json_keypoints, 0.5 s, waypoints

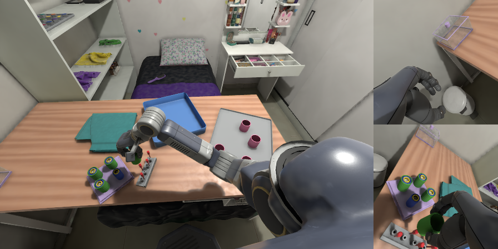R 460 28 147, -1 0 -100, 64 77 -1, 33, tips 14 22 124, 24 70 125, 6 71 126, -10 43 56, -22 42 51. L 342 495 166, 0 0 -100, -61 -80 0, 29, tips 14 -25 124, 24 -69 125, 6 -69 125, -10 -40 66, -21 -39 60. Base. Head -26 49. Camera 103 -33 665, 59 -29 -75, -44 -90 0
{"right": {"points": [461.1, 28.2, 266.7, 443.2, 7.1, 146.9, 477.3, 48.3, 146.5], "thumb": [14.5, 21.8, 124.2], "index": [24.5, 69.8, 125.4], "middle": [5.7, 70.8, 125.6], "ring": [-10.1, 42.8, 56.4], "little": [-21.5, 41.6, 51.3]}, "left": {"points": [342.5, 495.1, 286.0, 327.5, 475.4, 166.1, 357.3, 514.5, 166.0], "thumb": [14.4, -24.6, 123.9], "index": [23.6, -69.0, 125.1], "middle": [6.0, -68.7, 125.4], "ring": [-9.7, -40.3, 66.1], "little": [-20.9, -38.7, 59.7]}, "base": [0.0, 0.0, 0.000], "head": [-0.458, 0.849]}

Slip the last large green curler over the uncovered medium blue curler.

{"right": {"points": [468.1, 118.6, 250.5, 457.6, 101.9, 130.5, 477.3, 135.3, 130.4], "thumb": [15.0, 33.3, 122.2], "index": [23.7, 64.0, 124.2], "middle": [5.7, 64.6, 124.4], "ring": [-10.3, 43.0, 56.4], "little": [-21.1, 41.7, 51.3]}, "left": {"points": [342.4, 495.6, 285.8, 327.5, 475.8, 165.9, 357.3, 514.9, 165.8], "thumb": [14.4, -24.8, 123.9], "middle": [6.0, -68.8, 125.4], "ring": [-9.7, -40.3, 65.8], "little": [-20.7, -38.6, 59.6]}, "base": [0.0, 0.1, 0.000]}
